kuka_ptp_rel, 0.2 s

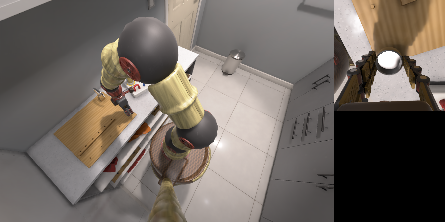R joints 3 -9 39 111 1 40 -76, 440 -16 81, 0 1 -100, 96 -29 0, 52. Torso joints 174. Base. Camera 10 140 795, 25 -38 -89, -83 -55 0

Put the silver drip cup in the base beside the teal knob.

PTP_REL {A1 5.99, A2 0.11, A3 -0.67, A4 -0.58, A5 0.28, A6 1.20, A7 -9.39}
GRIP(46.5)
